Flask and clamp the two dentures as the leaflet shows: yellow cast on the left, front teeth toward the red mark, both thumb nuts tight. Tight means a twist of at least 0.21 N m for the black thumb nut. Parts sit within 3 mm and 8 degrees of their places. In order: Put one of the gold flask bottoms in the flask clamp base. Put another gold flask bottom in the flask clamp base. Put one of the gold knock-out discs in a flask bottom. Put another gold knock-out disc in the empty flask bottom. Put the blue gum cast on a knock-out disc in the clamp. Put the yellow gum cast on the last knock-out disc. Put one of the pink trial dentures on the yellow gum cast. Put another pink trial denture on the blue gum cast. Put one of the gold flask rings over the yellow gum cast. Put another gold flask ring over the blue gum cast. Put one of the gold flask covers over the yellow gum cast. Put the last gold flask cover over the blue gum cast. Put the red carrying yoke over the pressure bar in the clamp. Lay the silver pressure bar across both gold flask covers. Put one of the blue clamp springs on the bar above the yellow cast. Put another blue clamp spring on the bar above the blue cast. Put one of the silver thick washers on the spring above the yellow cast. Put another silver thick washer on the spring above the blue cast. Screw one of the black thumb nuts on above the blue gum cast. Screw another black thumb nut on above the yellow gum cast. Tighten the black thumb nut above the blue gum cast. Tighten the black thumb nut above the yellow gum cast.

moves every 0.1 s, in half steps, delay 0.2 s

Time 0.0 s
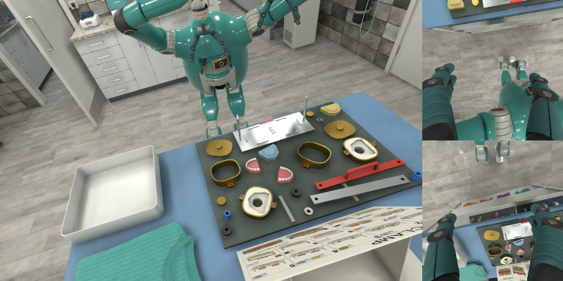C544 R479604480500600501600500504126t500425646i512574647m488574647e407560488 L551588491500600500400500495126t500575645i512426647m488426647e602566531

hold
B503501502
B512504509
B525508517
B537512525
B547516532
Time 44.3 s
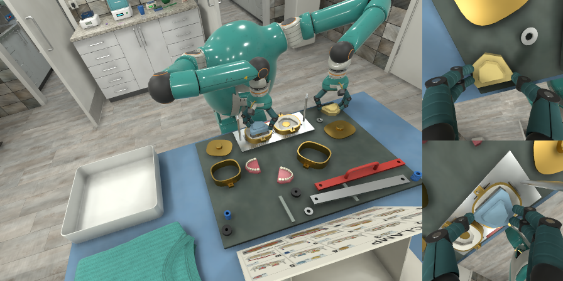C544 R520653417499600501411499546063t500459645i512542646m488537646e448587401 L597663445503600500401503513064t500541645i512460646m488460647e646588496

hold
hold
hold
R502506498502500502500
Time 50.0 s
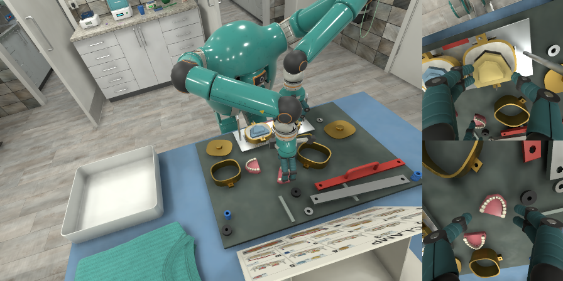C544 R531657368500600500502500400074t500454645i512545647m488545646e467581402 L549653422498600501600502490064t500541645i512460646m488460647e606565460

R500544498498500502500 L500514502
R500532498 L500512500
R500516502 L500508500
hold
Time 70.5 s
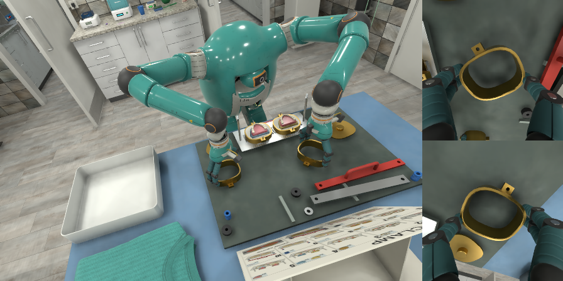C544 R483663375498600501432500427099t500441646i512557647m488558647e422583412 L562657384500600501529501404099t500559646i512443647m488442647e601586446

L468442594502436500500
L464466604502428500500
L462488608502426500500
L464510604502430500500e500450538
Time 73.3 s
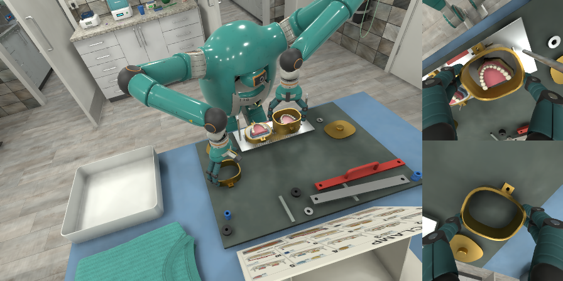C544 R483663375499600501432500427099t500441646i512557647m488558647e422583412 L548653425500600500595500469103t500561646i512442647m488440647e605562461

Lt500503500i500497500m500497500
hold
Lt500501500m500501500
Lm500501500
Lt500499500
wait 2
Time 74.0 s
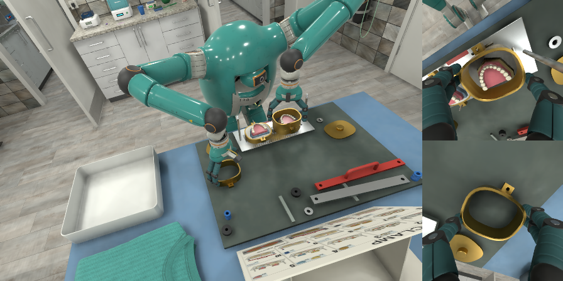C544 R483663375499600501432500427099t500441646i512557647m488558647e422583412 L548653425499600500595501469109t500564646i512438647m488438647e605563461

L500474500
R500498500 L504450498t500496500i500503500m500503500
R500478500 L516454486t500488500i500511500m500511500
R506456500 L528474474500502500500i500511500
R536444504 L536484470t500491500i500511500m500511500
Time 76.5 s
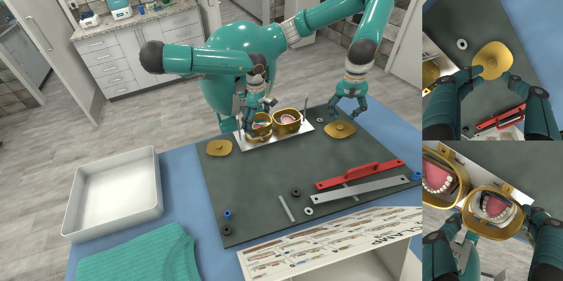C544 R518648418500600501430501429099t500441646i512557647m488558647e447567410 L595649413500600500591500460031t500525646i512476646m488476646e629572476

L500518500
hold
hold
hold
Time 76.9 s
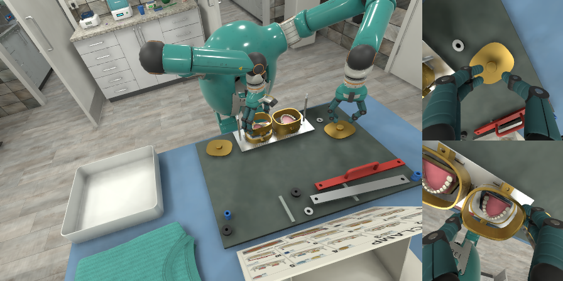C544 R518648418500600501430501429099t500441646i512557647m488558647e447567410 L595653413500600500592500460032t500525646i512476646m488476646e629573475

hold
L500500500
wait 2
R500504502500502500500 L500522500500502500500
R498512502 L498542502
R498518502 L500544502
R500518500 L500532500
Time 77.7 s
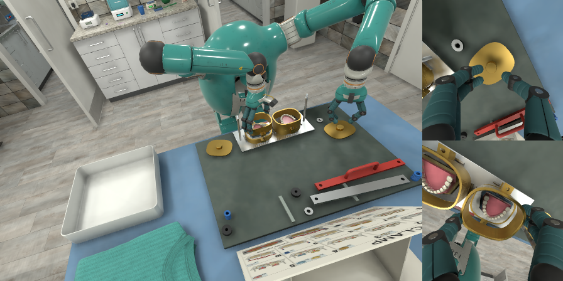C544 R518649418500600501429501429099t500441646i512557647m488558647e447568410 L595656413500600500591500459032t500525646i512476646m488476646e630575474

R500516500 L500516500
R500514500
R500508500
R500502500
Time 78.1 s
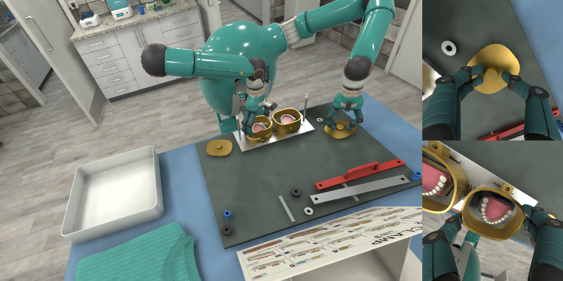C544 R518652418500600501429501429099t500441646i512557647m488558647e448569409 L595662413500600500591500459032t500525646i512476646m488476646e630577473

L500500500
hold
R500502500500500500500t500528499i500476500m500475500 Lt500496500i500503500m500503500
Rt500510501i500492501m500492501 Lt500495500i500504500m500504500
Rt500499500i500501500m500501500 Lt500495500
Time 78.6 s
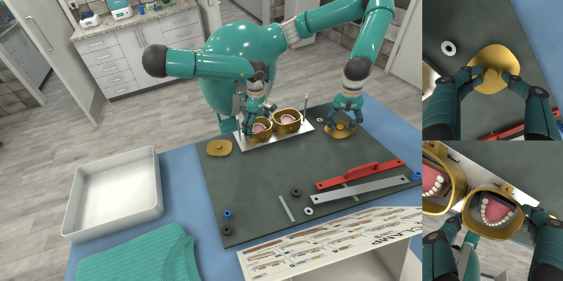C544 R518654418499600501429500429099t500441646i512557647m488558647e449569409 L595662413500600500591500459031t500524646i512476646m488477646e630577473

Rt500498500i500502500m500502500 Lt500495500i500504500m500504500
Rt500497500i500503500m500503500 Lt500495500i500504500m500504500
Rt500497500i500503500m500503500 Lt500497500m500504501
Ri500503500m500503500 Lt500500499i500504500m500499500
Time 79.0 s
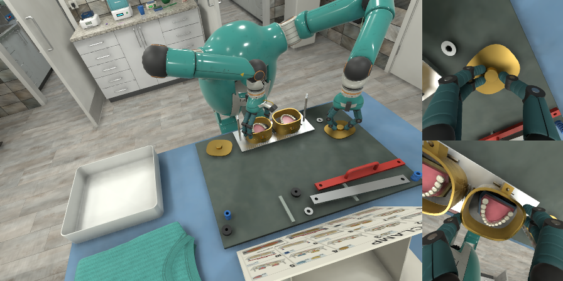C544 R518654418499600501429500429105t500438646i512560647m488560647e449569409 L595662413500600500591500459021t500519646i512481646m488481646e630577473

Rt500498500i500501500m500501500 Lt500493497i500503499m500504498
Lt500480491i500512495m500514494
Rt500501500 Lt500470484i500521491m500523490
Rt500501500 Lt500468482i500523489m500525489
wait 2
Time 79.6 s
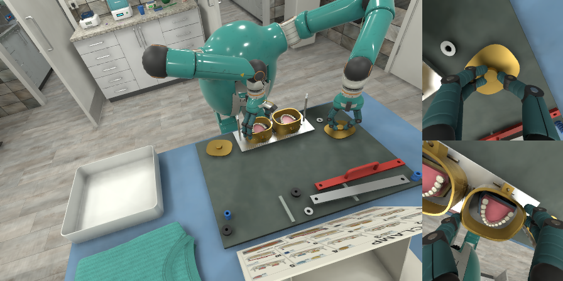C544 R518654418499600501429500429110t500436646i512562647m488563647e449570409 L595662413500600500591500459016t500516645i512484646m488483646e630577473

hold
hold
L498496500
hold
hold
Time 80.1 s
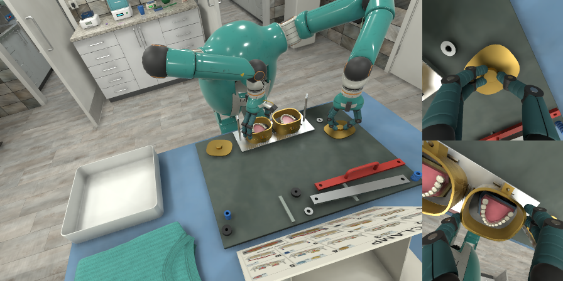C544 R518654418499600501429500429109t500436646i512562647m488563647e449570409 L595662413500600500591500459015t500515645i512484645m488483646e630577473

hold
R500472500e494484510
R498440500e486472520 L498494498
R496412500e478466526 L492474496
R490400500t500504500i500497500m500496500 L480454488500502500500
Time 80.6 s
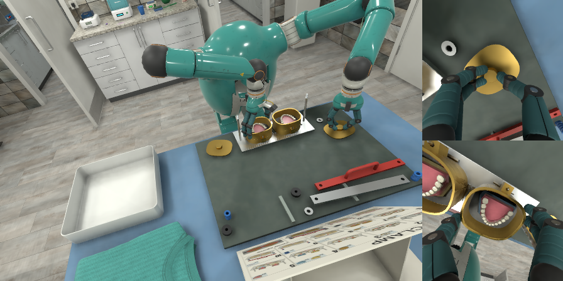C544 R518652418499600501429500429109t500436646i512562647m488563647e448568410 L595662413500600500591500459015t500515645i512484645m488483646e630577473

R480414496500502500500t500512500i500489500m500488500 L448446466t500472485i500521491m500523490e462476470
R468444492500506502500i500489500m500488500 L414450448500504500500t500472484m500524489e436476444
R462458488500506500500t500509500i500489500m500488500 L394448444500506500500t500470483i500523490m500525489e424478438
R458462490500506500500t500505500i500489500m500488500e456508510 L390446458500506500500e424480446
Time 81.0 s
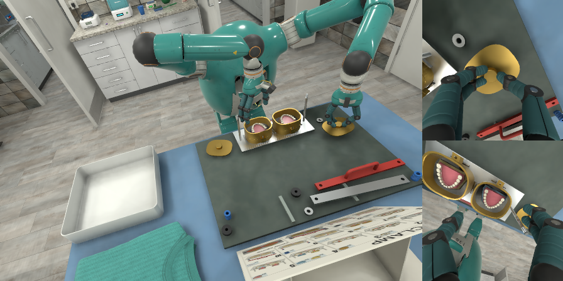C544 R516633418500600501429500430101t500440646i512559647m488558647e442562415 L590655410500600500591500458015t500515645i512484645m488483646e626574470

R454472490500506500500t500504500i500489500m500488500e452522504 L394444496500506500500e438472470
R448486488500508502500t500505500i500489500m500488500 L400442534500508500500e454460496
R444492486500508502500t500508500i500488500m500488500 L414444572502508500500e474454518
R444494486500508500500t500509500i500488500m500488500 L430454592502506500500e490454532
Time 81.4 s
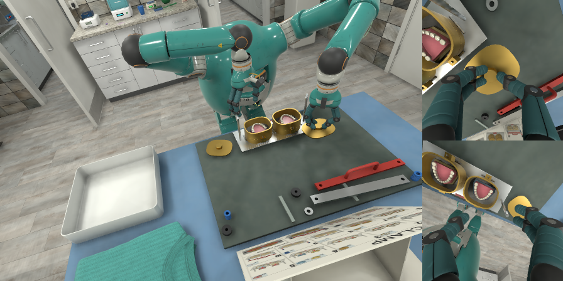C544 R506625415500600501425501434075t500450646i512543647m488541647e429565418 L564642403501600501588500453015t500515644i512484646m488482646e608566460

R446504488500508500500t500509500i500488500m500488500 L448484592500504500500e498466528
R448516488500506502500t500510500i500493500m500495500 L458514576500504502500e498482514
R450524486500506502500t500512500i500494500m500495500 L476536544502502502500
R450528486500508500500t500512500i500496500m500497500 L492540516
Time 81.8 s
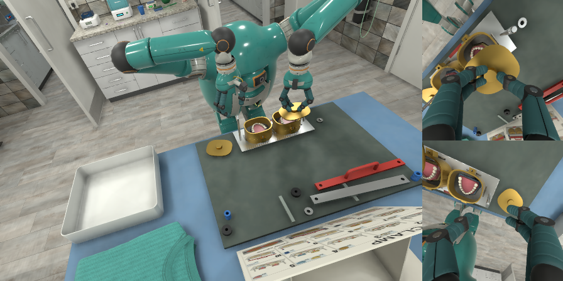C544 R495624413500600501422501438054t500459646i512531647m488529647e421568421 L552636419502600500586499450015t500515644i512484646m488482646e607560464

R456534488t500503499i500496499m500496499 L500528502
R464542490500504500500t500513496i500487497m500488497
R468546492500504502500t500504499i500497499m500498499
R470548494500504500500t500513497i500492498m500493498
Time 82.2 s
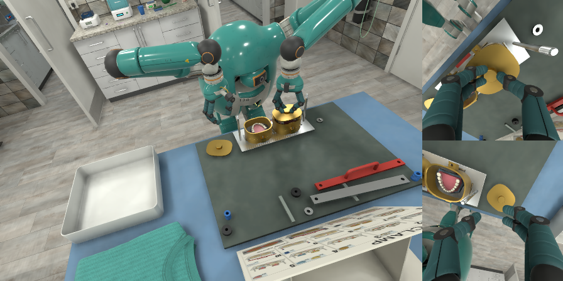C544 R484631410500600501419501442036t500471645i512524646m488524646e410575425 L548643425501600501586500449015t500515644i512484646m488482646e606561463

R480550496500504500500t500498502i500506502m500505502
R492552498
R498554500i500506501
R500552500
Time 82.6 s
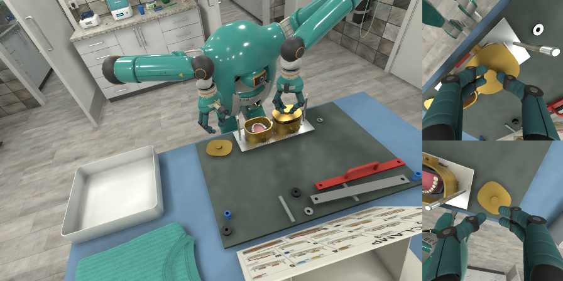C544 R478642408499600501417500444024t500479644i512520646m488520646e406579426 L548643425501600501586500449015t500515644i512484646m488482646e607561463

R498540500
R498528500m500501500
R500520500
R502518500 Lt500471484i500524489m500526488
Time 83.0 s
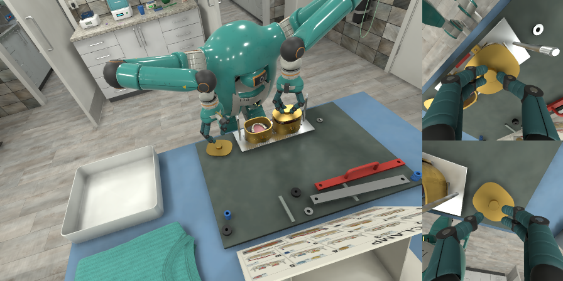C544 R478651408499600501417500444031t500475646i512524646m488523647e407581425 L549643425501600501586500449015t500515644i512484646m488482646e607561463

R500510500
hold
hold
R500500500
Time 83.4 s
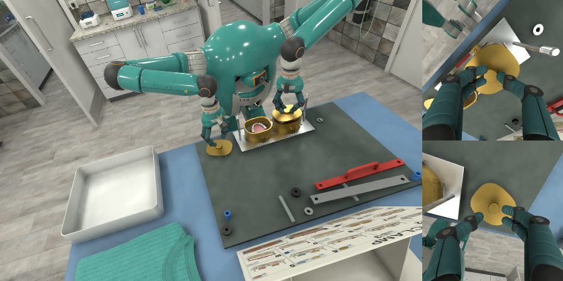C544 R478655408499600501417500444032t500475646i512524646m488524647e407582424 L549643425501600501586500449015t500515645i512484646m488482646e607561463

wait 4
L502498500
hold
hold
hold
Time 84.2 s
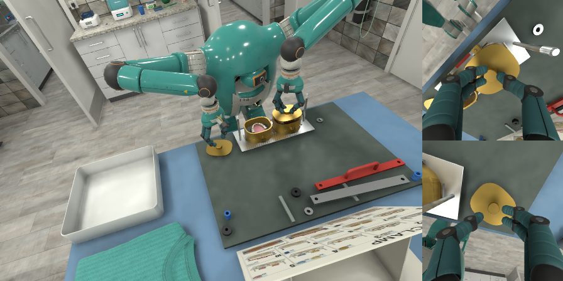C544 R478655408499600501417500444032t500475646i512524646m488524647e407582424 L549643425501600501586500449015t500515645i512484646m488482646e607561463

R500520502498500500500e504498498 L500506502500500502500
R500540502e506502494 L500512502
R500540500 L500516500500500502500
R500530500 L500512500
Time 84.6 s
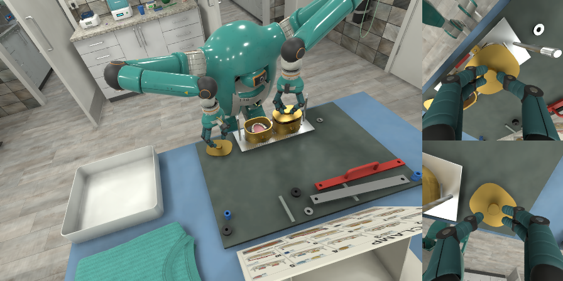C544 R478658408499600500417499444032t500475646i512524646m488524647e407582424 L549645425500600501586501449015t500515645i512484646m488482646e607561463

R500516500 L500506500
hold
hold
Rt500504500i500497500m500495500 L500502500t500478490i500518492m500520492
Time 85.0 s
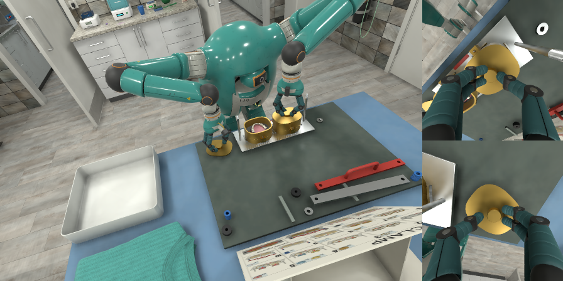C544 R478663408499600500417499444032t500475646i512524646m488524647e408583423 L549647425499600501586501449015t500515645i512484646m488482646e608563462

Rt500505500i500496500m500494500 Lt500492497i500507498m500507498
Rt500505500 Lt500501500i500499500m500499500
Rt500505500i500496501m500494500 Lt500502500i500498500m500498500
Rt500505500i500496501m500494500 Lt500503500i500497500m500497500
Rt500505500i500495500m500499500
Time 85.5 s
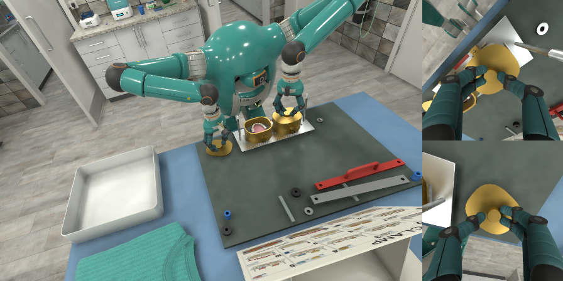C544 R478663408499600500417499444023t500480646i512521646m488519647e408583423 L549647425499600501586501449018t500517645i512483646m488481646e608563462

Rt500500499i500494499 Lt500502500i500498500m500498500
Rt500508497i500494498m500492497 Lt500502500i500499500
Rt500520491i500485494m500482493
Rt500525488i500481492m500479491 Lt500502500i500501500
hold
L500502500t500502501
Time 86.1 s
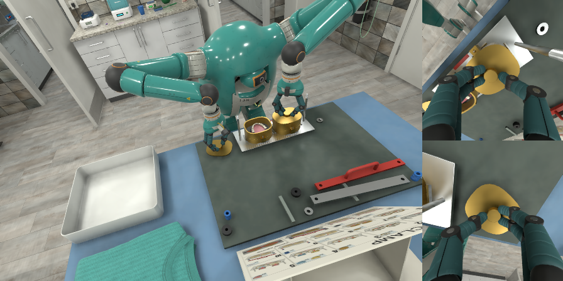C544 R478663408499600500417499444016t500484645i512517646m488516647e408583423 L549647425499600501586501449024t500520645i512480646m488478646e607563462

Rt500524488i500481492m500480491
Rm500479491
Rt500525487i500480492
R500496500t500526487m500478491 L500498500m500501500
R500474500t500526486i500479491m500478490 L502472500
R500446500t500528485i500478490m500476490 L510446494
R500414500498500500500t500531482i500475488m500474487 L546452476t500501500i500499500
R500388500 L586478456t500502500i500498500m500499500
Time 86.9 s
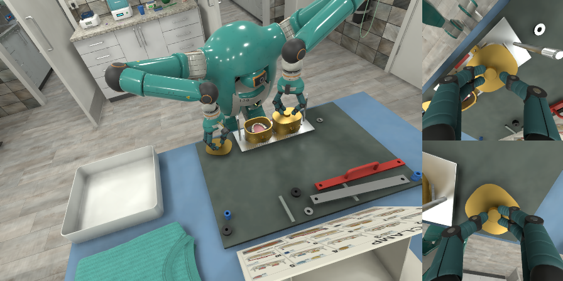C544 R478660408499600500417500444015t500484645i512517647m488516647e408583423 L549643425500600501586501449024t500521645i512480646m488479646e608562463

R504376500 L608500446498500500500e546522520
R510376500500498500500 L610510444e540522516
R528384508500490500500 L592510456498500498500
R552394514500484500500 L566506468
